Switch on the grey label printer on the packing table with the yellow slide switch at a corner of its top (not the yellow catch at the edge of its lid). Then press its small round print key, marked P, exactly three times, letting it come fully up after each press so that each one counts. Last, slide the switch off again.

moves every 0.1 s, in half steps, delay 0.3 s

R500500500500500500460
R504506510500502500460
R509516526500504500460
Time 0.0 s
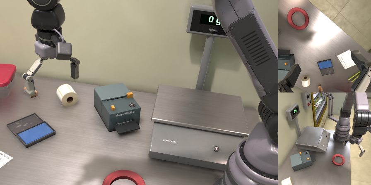C533 R462588384500600500429500430092

R514526549500506500460
R519536569500508500460
R523546581500508500460
R524552589500510500460
R526552591500512500460
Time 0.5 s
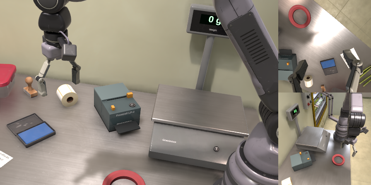C533 R464591391500600500427500432065

R526554593500512500460
R526556591500510500467
R526558591500510500500
R526558591502512500500
R526560591502512500500
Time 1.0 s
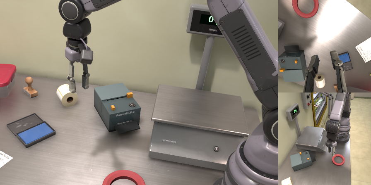C533 R471605414500600500421500439020

R524560589500512500500
R524562587500512500500
R524566585500510500500
R523570583500510500500
R519564571500510500500
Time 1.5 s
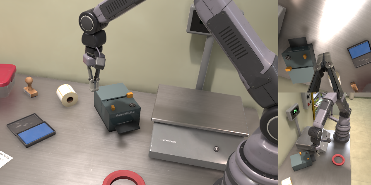C533 R477621438500600500415500448000

R518558557502510500500
R512546541502506500500
R507532526500504500500
R501518512
hold
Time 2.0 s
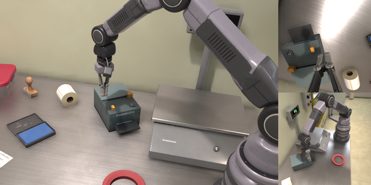C533 R483637456500600500410500456000

R500500500
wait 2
R502516498
R508544496502502500500
R510556494500504500500
R508550496500502500500
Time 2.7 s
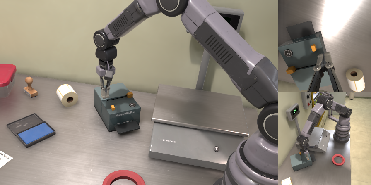C533 R483641459500600500410500457000

R506534502
R506522504
R508512504
R512506505
R514502507
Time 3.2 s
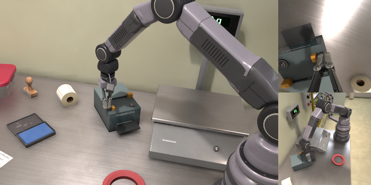C533 R485652458500600500409500458000

R516500507
R514500507
R510500504
R508500502
hold
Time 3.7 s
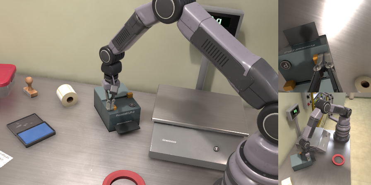C533 R488653460500600500409500458000

hold
R500498500
R498490500
R498480500
R506474502
R522474509
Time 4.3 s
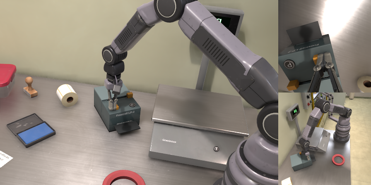C533 R490653460500600500409500458000

R541482520
R555490526
R563500529
R559508527
R547516520
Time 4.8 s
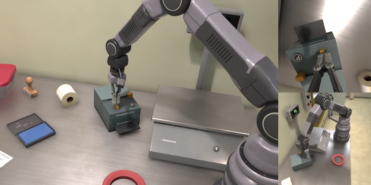C533 R494648462500600500409500458000

R531520513
R516520507
R506520502
R500516502
R500512502
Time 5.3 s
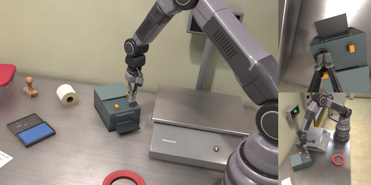C533 R507650468500600500409500458000

R500508500
R500508500
R500510500
hold
R500500500
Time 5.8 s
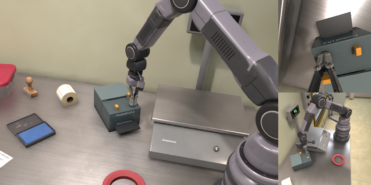C533 R508654468500600500409500458000

R500490500
R500484500
R500482500
R500496498
R500510500
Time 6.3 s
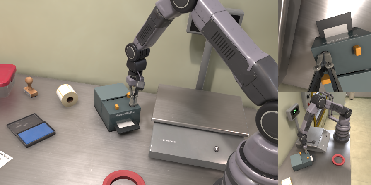C533 R508653469500600500409500458000

R500516500
R500510500
R500508500
R500508500
R500508500
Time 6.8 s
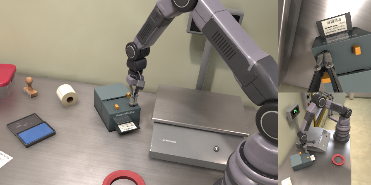C533 R508653468500600500409500458000

hold
R500500500
R500490500
R500484500
R500484500
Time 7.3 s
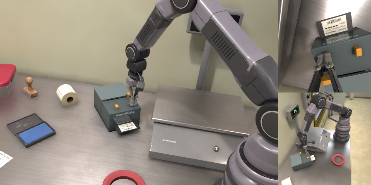C533 R508654468500600500409500458000

R500496500
R498508500
R498514500
R500512500
R500510500
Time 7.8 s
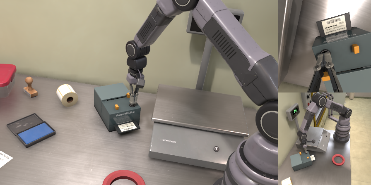C533 R508652468500600500409500458000

R500508500
R500508500
hold
R500500500
R500490500
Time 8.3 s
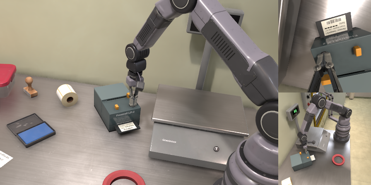C533 R508654468500600500409500458000

R500484500
R500482500
R500488500
R500494500
hold
hold
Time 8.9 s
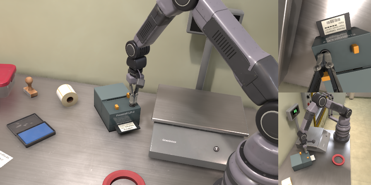C533 R508651468500600500409500458000

R490500496
R478500491
R469506487
R465510484
R469514485
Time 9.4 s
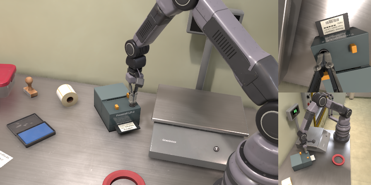C533 R506650468500600500409500458000

R473512487
R478508489
R482502491
R486500493
R486500493
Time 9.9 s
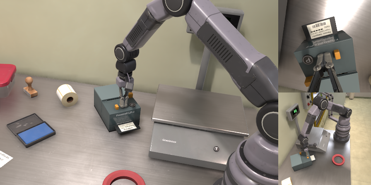C533 R499653464500600500409500458000

R486500493
R488500495
R496496500
R504490502
R508476502
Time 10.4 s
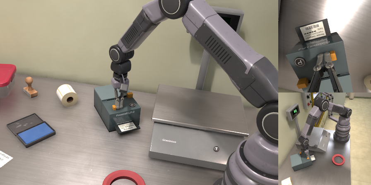C533 R495653462500600500409500458000

R508466502
R506460502
R504462502
R502474502
hold
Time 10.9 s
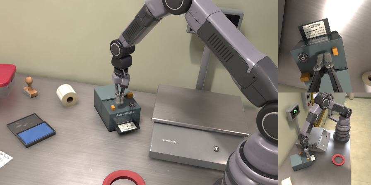C533 R496648463500600500409500458000

hold
hold
R500484498500500500540
R502464496500500500540
R508444492500500500540
R512434489500500500540
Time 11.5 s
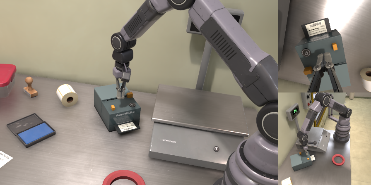C533 R496643463500600500409500458000

R517428483500500500540
R519430481500500500540
R521438481500500500540
R519450483500500500540
R515464487500500500540
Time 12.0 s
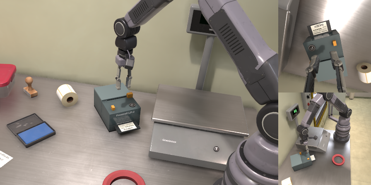C533 R498629461500600500409500458027

R510476490498500500538
R506488494
hold
hold
hold
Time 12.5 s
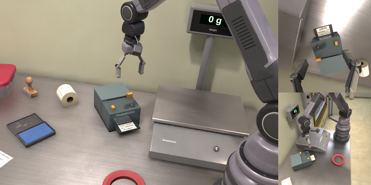C533 R503617457499600500409500458072

hold
hold
hold
hold
hold
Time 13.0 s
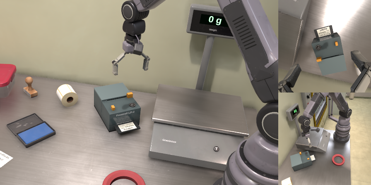C533 R503617457500600500409499458092

hold
hold
hold
hold
hold
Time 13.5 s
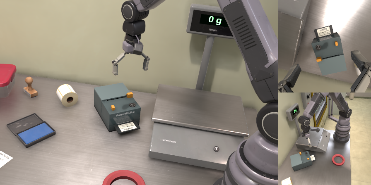C533 R503617457500600500409499458092

done
